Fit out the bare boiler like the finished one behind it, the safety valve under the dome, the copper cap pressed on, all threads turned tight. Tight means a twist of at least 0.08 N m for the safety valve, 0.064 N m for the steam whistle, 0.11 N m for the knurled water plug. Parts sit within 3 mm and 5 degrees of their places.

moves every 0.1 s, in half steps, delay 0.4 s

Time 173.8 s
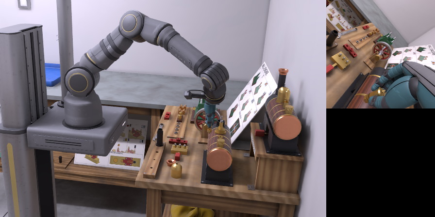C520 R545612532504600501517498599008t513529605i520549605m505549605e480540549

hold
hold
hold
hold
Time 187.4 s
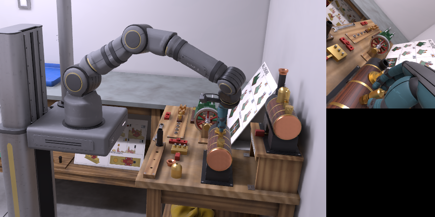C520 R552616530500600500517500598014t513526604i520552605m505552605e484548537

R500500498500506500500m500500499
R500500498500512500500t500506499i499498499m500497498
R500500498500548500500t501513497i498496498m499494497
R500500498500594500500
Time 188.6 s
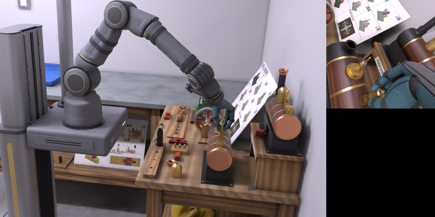C520 R553616530499600500594500533006t513527604i520546605m505545605e469532546

R500502500498608502500
R502498502498618502500
R502498502498628502500
R502498502496638500500
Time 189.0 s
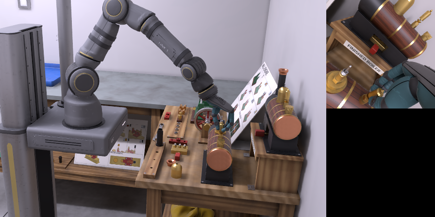C520 R552616530500600501593501463006t513528604i520547606m506546605e465529561

R504498502496642502500
R504498500498644502500
R504500500500644502500
R502500500500642502500
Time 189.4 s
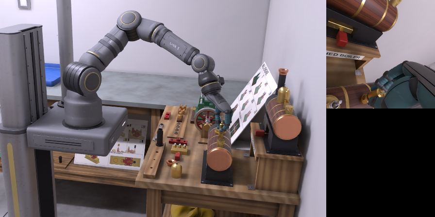C520 R552616530500600502544502410006t513527604i520547606m506545605e473546589

R502500500500638502500
R502500500500616502500
R502500500500572502500
Rt506515495i498493497m498489494
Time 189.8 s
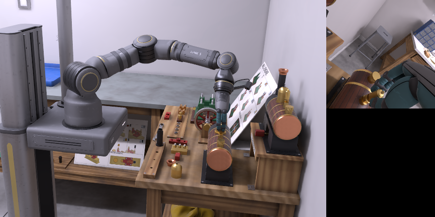C520 R552616530501600501459501409006t510528604i520546605m506546606e487566589

R500500500m498488494
hold
hold
hold
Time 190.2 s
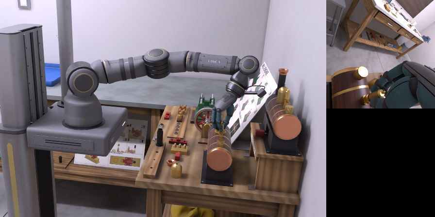C520 R552616530501600499413500451006t510528604i520546605m506547606e498574567

R500498498502500502500t503509498i499495498m500494497
R502498498500494500500t500501500i500499500m500499500
R502500498500458500500t500499500i500501500m500501500
R502500498500412500500t500499500i500501500m500502500
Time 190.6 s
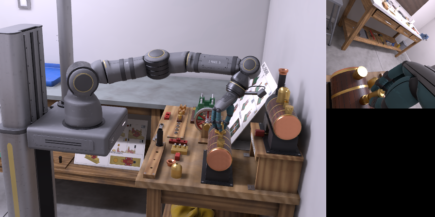C520 R552616530501600500412500452006t511528604i520547605m505546606e498574565

R500500500500374502500t500498499i500502499m500502499
R500500500498358502500t500497500i500503500m500502500
R500498500498354502500t501496500i500506500m500506499
R498500500498352502500t501498500m500506499e409412563
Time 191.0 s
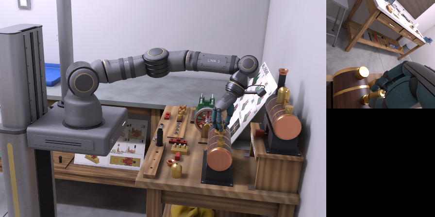C520 R552616530501600500419501441009t511527604i520548606m505549606e497573568

R498500500496352502500t501500501m500503500
R498502500496352502500
R500502500498364502500m500499500
R500502498498380500500
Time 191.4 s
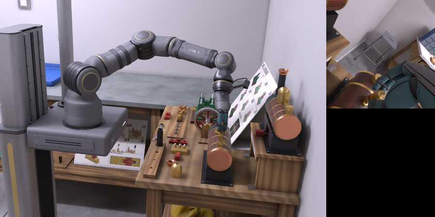C520 R553616530501600502489502401017t512523604i520552605m505553605e485562590

R502500498500394498500
R502496500500400498500e466440352
R502492500500404498500
R502492498500404498500
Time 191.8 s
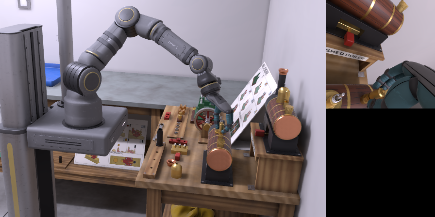C520 R552617530499600501569502428018t512524605i520554605m505555606e471542586

R502494498500392498500
R504496498502374500500
R504498500504358500500
R502500500504354500500
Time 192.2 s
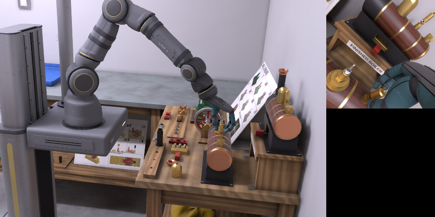C520 R552617530499600500598501480018t512524605i520554605m505555605e465529560

R500502500504352500500
R498502498504356500500
R496502496502394500500
R496502496502444500500
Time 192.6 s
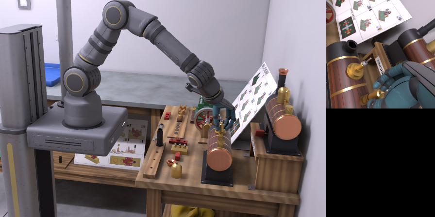C520 R553616531500600499584501554018t512524605i520554605m505555605e468532545

hold
hold
hold
R502500500500502502500t501503500i500498500m500498500
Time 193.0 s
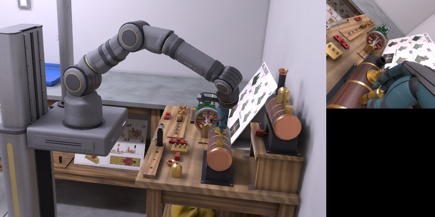C520 R553616530500600500522500598018t512524605i520554605m505555605e481546535

R500500500500504500500t501507500i500495500m500495500
R500500500500506500500i500495500m500495500
R500498500500506500500t500502500i500494500m500495500
R500498500500506500500t500500499i500494500m500495500
R500500500500506500500i500499500m500495500
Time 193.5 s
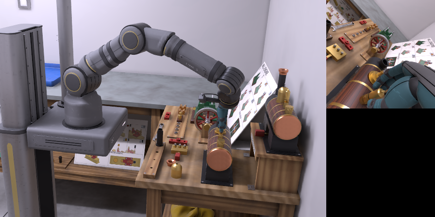C520 R552616530500600500519500598017t512524605i520554605m505554605e482547534

R500500500500506500500m500494499
R500500498500514500500t501510498i499495498m500498498
R500500498500552500500t501515496i498492497m500496497e474462521
R500498498500596500500t502516495i498492497m500495497
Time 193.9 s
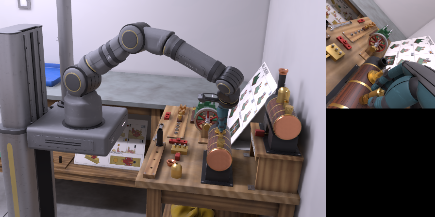C520 R552616530500600500522500598009t512527605i520548606m505548606e482547535

R500498500500628500500
R500498500500638500500i498491497m499494497
R500500500500640500500t503516495
R500500500498638502500t503518494i498490497m499492496
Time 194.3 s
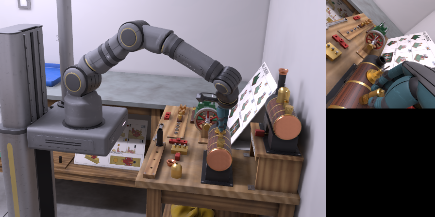C520 R553616530500600500533500594007t512528605i520547606m505547605e480544536

R500500498500624500500t503519493i498490496
R502500500500606500500
R502502498500594500500
R502502498498594502500e526532637
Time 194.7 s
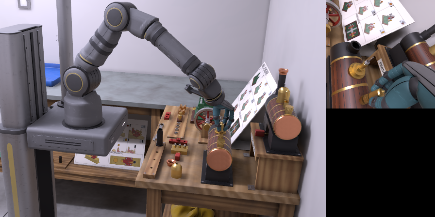C520 R552616530500600500591500541006t512528605i520547606m505547605e468531545

R502502498498598502500
R502500498496606502500
R502498498496618500500
R502496498496630502500t505518493
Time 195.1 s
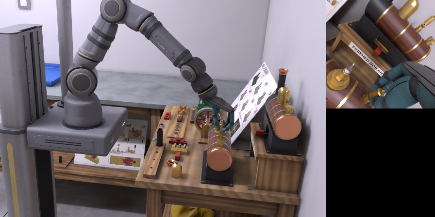C520 R552616530500600501596501472005t511529604i520547606m505547605e464529559

R502498498498638502500
R502498498498642502500
R502498498498642502500
R502498498498642502500
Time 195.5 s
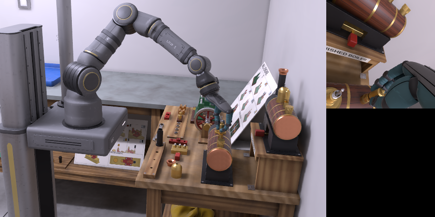C520 R552616530500600502560501420005t511529604i521547606m505546605e471541586

R502500498500640502500
R500500498500626502500
R498500498500582502500
R498498498500538502500
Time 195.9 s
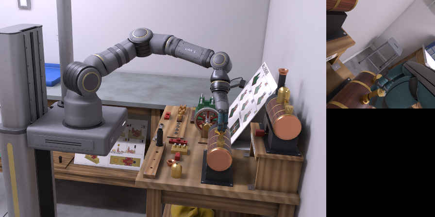C520 R552616530501600501479501402005t511529604i520547606m505547605e485562590

Rt507518494i497489496m500491495
hold
hold
R500498496502500502500t504512496i498493497m500494497
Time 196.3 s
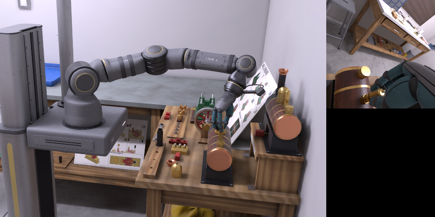C520 R552616530501600500417500444005t511529604i520547606m505547605e497572569

R500498496502494502500t501503499i500498499m500499499
R500500496502456502500t500499500i500501500m500501500
R500500496500408500500t500499500i500501500m500501500e457470616
R500498498500370500500t501498500i500502500m500502500
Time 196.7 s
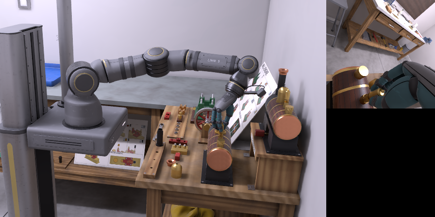C520 R552616530501600499415500447005t511529605i520547606m505547605e497573568

R500498498498356502500t501498500i500503500m500502500
R500498500498352502500t501495499i500507499m500505499
R498500500496352502500m500505499
R498502500498352502500t501498500i500504500m500503500
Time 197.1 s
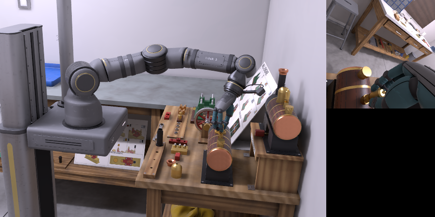C520 R552616530501600501428501430009t511527605i521548606m505549606e495570575

R498504500498354502500t501501500i500501500
R500504500498366502500
R500502498498382500500
R502498500500394498500e462424347
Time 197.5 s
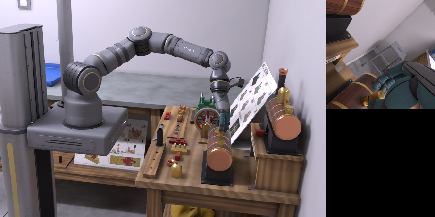C520 R553616530501600501508501400018t512523604i520554605m505554605e480557593

R502494498500402498500
R502492498500406498500
R502494498500406498500e494494405
R504496500502392498500
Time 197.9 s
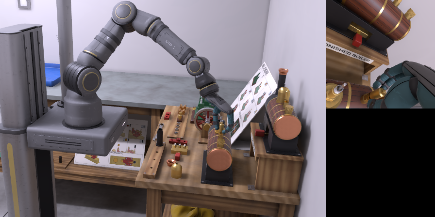C520 R552617530499600500579501439019t513524604i520555605m505555605e469535576

R504498500504374500500
R504498500504360500500
R502498498504354500500
R500500500504354500500
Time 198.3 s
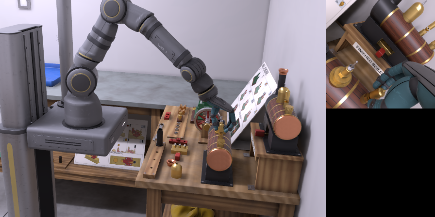C520 R552617530499600499600501493018t513524604i520555605m505555605e464528554

R498502498502356500500
R496502498502394500500
R496502496502444502500
R496500498502484502500
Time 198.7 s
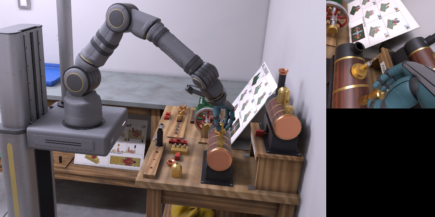C520 R553616531500600499574501567018t513524604i520555605m505555605e472535542

hold
R500500500
Rt500501500i500499500m500498499
R500500500500502500500t500504500i500496500m500495499
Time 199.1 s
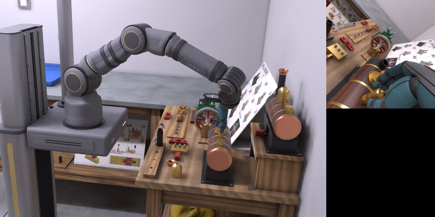C520 R553616530500600500514500599018t513524604i520555605m505555605e483548535

R500500500500504500500m500495500
R500498500500506500500t500504500i500496500m500496500
R500498500500506500500t500499500i500496500m500496500
R500500500500506500500i500496500m500495500
R500500500500506500500i499495500
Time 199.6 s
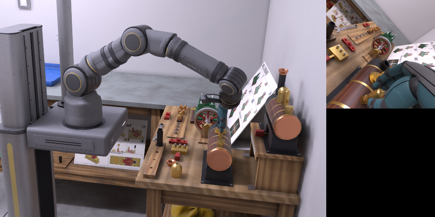C520 R552616530500600500514500599014t513526604i520553605m505552605e483549535

R500500498500506500500i499495500m500501500
R500500498500508500500t500503499i499499499m500499499
R500500498500542500500t501510498i499497498m500495498
R502500498500588500500t501513496i499495497m500493497
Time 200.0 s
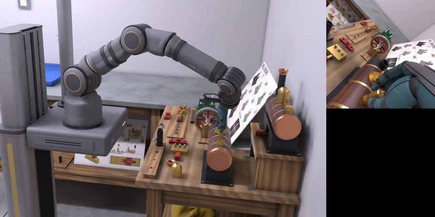C520 R552616531500600500518500598010t513525604i521548605m505547606e483548535

R500498498498626500500i499494498
R500498498498642500500t501512496i498493497m499494497
R500498498500644500500t501514496m499493497
R498500498500642500500t502515495i498492497m499492496
